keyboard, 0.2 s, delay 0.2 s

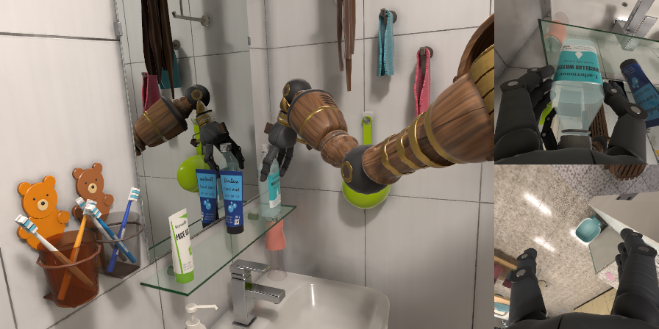R 1034 103 1048, 0 100 0, -96 0 -28, 126, tips 0 -75 145, 23 74 147, 0 74 147, -23 74 147. L 48 266 1109, -35 93 15, -41 0 -91, 72, tips 0 47 145, 23 -42 147, 0 -43 147, -23 -42 147. Camera 390, -1 21 98, 100 7 0

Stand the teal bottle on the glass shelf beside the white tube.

L> r1 x19
